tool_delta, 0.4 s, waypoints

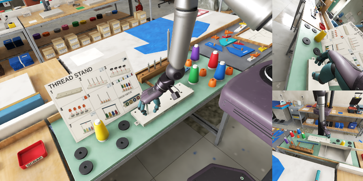R -5 618 573, -3 100 5, -99 -3 -14, 30, tips 15 25 124, 24 69 125, 6 70 125, -10 41 67, -21 39 59. Base. Camera 690, -7 64 76, 99 11 0

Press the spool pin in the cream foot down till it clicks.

R505496497503506500501t500500500i500500500m500500500l501501504 B500500500
